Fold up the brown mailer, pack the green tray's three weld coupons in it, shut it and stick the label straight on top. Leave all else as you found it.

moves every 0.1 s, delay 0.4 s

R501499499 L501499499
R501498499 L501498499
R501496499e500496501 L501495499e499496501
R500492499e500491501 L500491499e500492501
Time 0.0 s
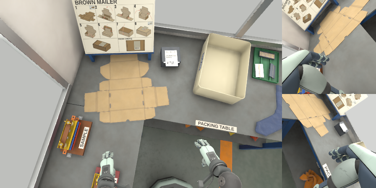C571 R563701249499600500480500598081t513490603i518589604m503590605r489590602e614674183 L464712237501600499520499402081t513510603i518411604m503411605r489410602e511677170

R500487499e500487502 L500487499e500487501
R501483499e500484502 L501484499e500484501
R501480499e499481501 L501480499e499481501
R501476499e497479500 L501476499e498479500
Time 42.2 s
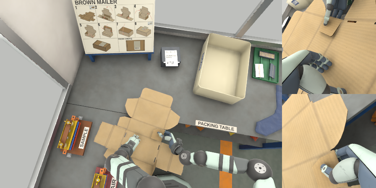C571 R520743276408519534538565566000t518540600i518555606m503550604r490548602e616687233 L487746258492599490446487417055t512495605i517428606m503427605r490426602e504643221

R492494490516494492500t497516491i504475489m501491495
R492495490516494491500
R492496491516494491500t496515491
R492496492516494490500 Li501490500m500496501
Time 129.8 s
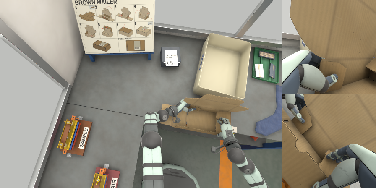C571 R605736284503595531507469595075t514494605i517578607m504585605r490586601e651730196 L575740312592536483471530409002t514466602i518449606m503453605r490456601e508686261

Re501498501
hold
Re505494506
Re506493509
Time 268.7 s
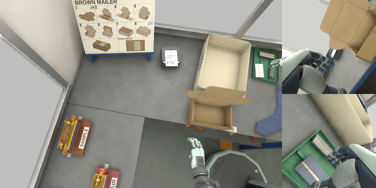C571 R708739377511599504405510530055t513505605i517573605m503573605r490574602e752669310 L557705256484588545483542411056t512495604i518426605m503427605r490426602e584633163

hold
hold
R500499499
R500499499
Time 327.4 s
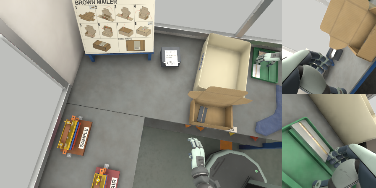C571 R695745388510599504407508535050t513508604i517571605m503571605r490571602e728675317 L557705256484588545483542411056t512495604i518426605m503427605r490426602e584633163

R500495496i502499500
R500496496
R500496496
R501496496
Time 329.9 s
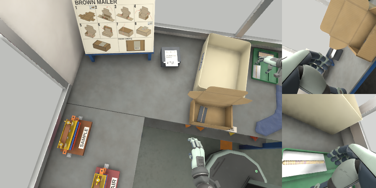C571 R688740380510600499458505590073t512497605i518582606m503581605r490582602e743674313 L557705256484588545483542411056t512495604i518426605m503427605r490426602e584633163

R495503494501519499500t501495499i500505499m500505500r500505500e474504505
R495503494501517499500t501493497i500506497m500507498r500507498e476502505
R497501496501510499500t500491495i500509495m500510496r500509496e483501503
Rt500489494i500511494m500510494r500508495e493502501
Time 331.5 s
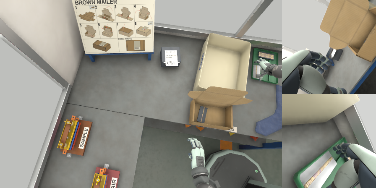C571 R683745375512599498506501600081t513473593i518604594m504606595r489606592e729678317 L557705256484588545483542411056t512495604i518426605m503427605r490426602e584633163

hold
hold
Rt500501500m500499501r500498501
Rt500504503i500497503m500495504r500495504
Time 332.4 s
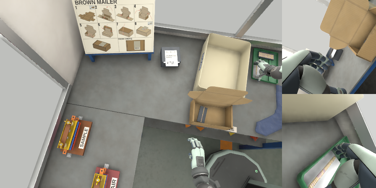C571 R683747375512599498506501600081t513477596i518602596m504601598r489601596e729678317 L557705256484588545483542411056t512495604i518426605m503427605r490426602e584633163

Rt500502500i500493503m500499500r500495501
Rt500511505i500488504m500496500
Rt500519508i500484505m500494500r500495501
Rt500518507i500483505m500493501
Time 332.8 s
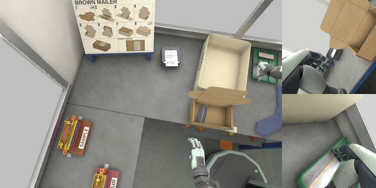C571 R683747376512599499506501600081t513475595i518596601m504593604r489590602e729678317 L557705256484588545483542411056t512495604i518426605m503427605r490426602e584633163

Rt499519506i500481506m500492502r500495501
Rt499518505
Rr500494501
Rm500491502
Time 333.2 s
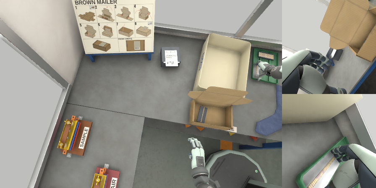C571 R683747376512599498506501600081t514480599i517594602m504592603r489589602e729678317 L557705256484588545483542411056t512495604i518426605m503427605r490426602e584633163

Rt498516504
Ri500480506r501493502
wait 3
Rt497515504r501494501
R501501498501500500500
R501501498502500500500
R501500498502500499500
R501499498503500499500
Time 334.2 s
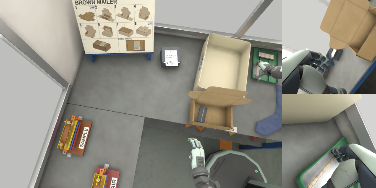C571 R683746376512599499506501600081t514481599i517595602m503592604r489589602e729678317 L557705256484588545483542411056t512495604i518426605m503427605r490426602e584633163

R501499498504500499500
R501498497504500500500
R501498497504500500500t497514504r500493502
R502500499503500499500t500518504i500485502m500489501r500497501
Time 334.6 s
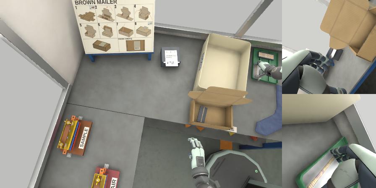C571 R683746376512599501506498600081t513481599i518594602m503592604r490589602e730678317 L557705256484588545483542411056t512495604i518426605m503427605r490426602e584633163

Rt500521504i500489501m500490501
R501501501500500500500i500492500m500492501
Rt500497500i500512497m500505500r500505499
Rt500497500i500514497m500508499
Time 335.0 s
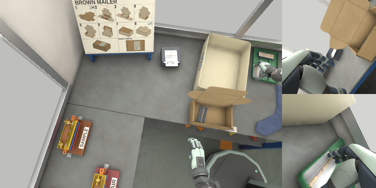C571 R683745375512599507506492600081t512488602i518580607m503588605r490583603e731678316 L557705255484588545483543411056t512495604i518426605m503427605r490426602e584633163

Ri500514497m500509499
Rt500499500i500505499m500506499
Ri500501500m500503500
R501499499500500500500
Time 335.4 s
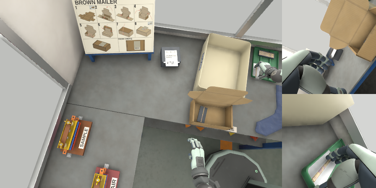C571 R683745375513599508506491599081t512491604i518584605m503586605r490587603e731678316 L556705256484588545483542411056t512495604i518426605m503427605r490426602e584633163

Ri500499500m500499500 L501499499
R501499499i500499500m500498500 L502499500
R501500499m500497501
hold
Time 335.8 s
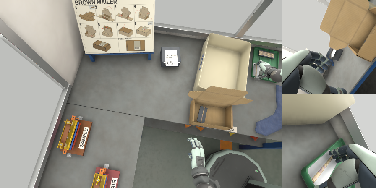C571 R683745375513599508506492599081t512490603i518589604m503592605r490588602e731678316 L557705256484588545483542411056t512495604i518426605m503427605r490426602e584633163

R501500499m500497501
hold
Rm501496501 L501499499
R501500499
R501498499t500501500m500495501
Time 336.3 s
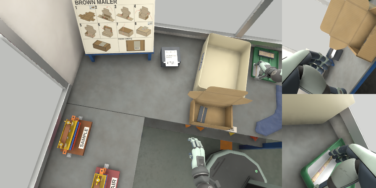C571 R683745376513599508506491599081t512490603i518588604m503591605r490588602e731678316 L557705256484588545483542411056t512495604i518426605m503427605r490426602e584632163

R500495498m500495501
R500491497
R501486498m500499500
R503486499499497500500t500503501i500497501m500499499r500498500
R504491500497490501500
R504496500496485501500t500505501i500495501
R504499501496483501500t500503501i500498501r500496500
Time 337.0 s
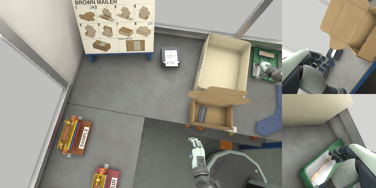C571 R683743375513599508506492599081t513491603i518588604m504586606r490588602e732677316 L557705256484588545483542411056t512495604i518426605m503427605r490426602e584632163

R503499501496482501500t500510501i500495501m500497500r500493500
R504499502496482501500t500502500i500498500r500499500
R504499501496482501500t500502499i500498499m500494500r499499500
R504499501496482501500t500501499i500499499m500494500r499496500
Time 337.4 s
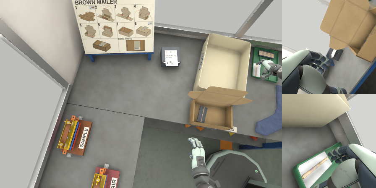C571 R685740375511599505490496599077t513495605i518584605m504585605r490586602e739675315 L557705256484588545483542411056t512495604i518426605m503427605r490426602e584632163

R504498501496482502500t500503499i500497499m500495500r500494500
R504499501496483502500t500505500i500495500m500495500
R503500500497483501500t500506500i500494500m500495500r500496500
R502500499497482500500t500505500i500494500m500495500r500496500
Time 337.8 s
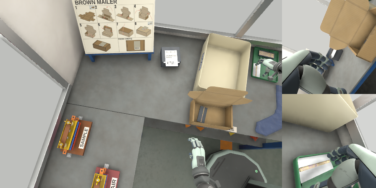C571 R686740377509600501461502592067t513500605i517580605m504579605r489581602e745673313 L557705256484588545483542411056t512495604i518426605m503427605r490426602e584632163

R501500498498482500500t500505500i500497500m500499500r500495500
R501500498498482500500t500514499i500493500m500496500
R501500498498482499500t500501500i500499500m499500500r500499500
R501499498498482499500i500499500m500499500r500499500
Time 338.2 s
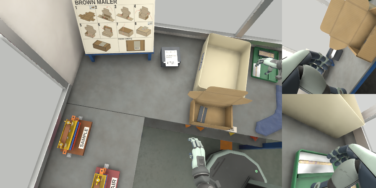C571 R687740377507600499440505580056t513505604i517574605m504574605r490575602e747673312 L557705256484588545483542411056t512495604i518426605m503427605r490426602e584632163

R501500498498482500500i500501500
R501500498498482500500
R501500498498482499500e480503507
R501501498498482499500
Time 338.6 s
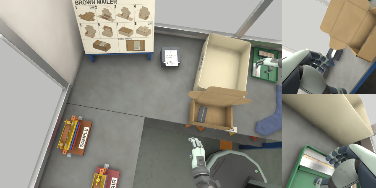C571 R688740377508600498421508560046t513512604i517570605m503571605r490572602e745673313 L557705256484588545483542411056t512495604i518426605m503427605r490426602e584632163

R501501497498485500500
hold
R500498498500498500500
hold
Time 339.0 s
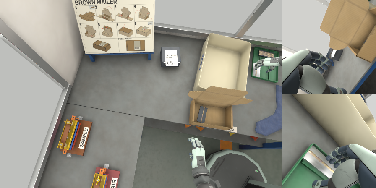C571 R688741377510599497407510536050t513509604i517570605m504571605r490571602e738673315 L557705256484588545483542411056t512495604i518426605m503427605r490426602e584632163

hold
R498503500502501499500
R496506501504502499500
R497506500
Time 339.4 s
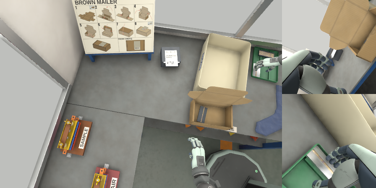C571 R688741376510599497404510527050t513509604i517570605m504571605r490571602e735673316 L557705256484588545483542411056t512495604i518426605m503427605r490426602e584632163

R500505499
R501504498
R502505497i500501500
R503506497
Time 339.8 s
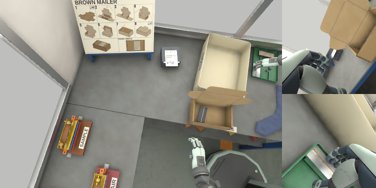C571 R687743377511599500405510529050t513508604i517570605m504571605r490571602e736674316 L557705256484588545483542411056t512495604i518426605m503427605r490426602e584632163

R505507497
R506508497
R507507497i501500501m500499501
R509507497499500497500
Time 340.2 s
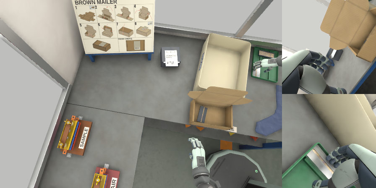C571 R687743377509600501405509529049t513508604i517570605m504571605r490571602e737674315 L557705256484588545483542411056t512495604i518426605m503427605r490426602e584632163

R510507496
R510508496m499496500
R511508496i501496500
R512508496m500493500
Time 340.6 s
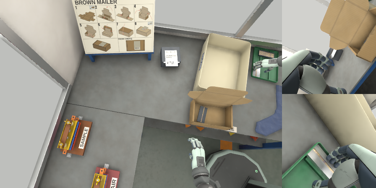C571 R688743377508600502405507529052t513508604i517572605m504573605r490571602e738674315 L557705256484588545483543411056t512495604i518426605m503427605r490426602e584632163

R511508496i501494500
R509508497m500493500
Ri501493500m500493501
Rm500493501
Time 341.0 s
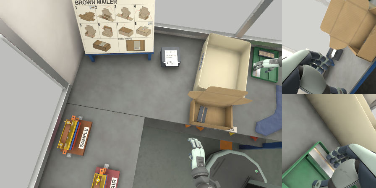C571 R689743376508600502404507529053t513508604i517574605m503574605r490571602e740674314 L557705256484588545483543411056t512495604i518426605m503427605r490426602e584632163

Ri500493500m500493501
R507508497i500494500
R505505498i499494500
R502501499m501493500
R499498499
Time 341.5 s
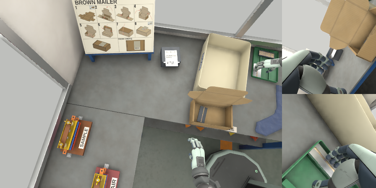C571 R690743376508600502404507528050t513508604i519571605m503572606r490571602e741674314 L557705256484588545483543411056t512495604i518426605m503427605r490426602e584632163

R498497500i500499500
R495498501500500501500i500503500
R492500502501500503500i500504500m500502500
R494503501i500504500m500505500
R499505500
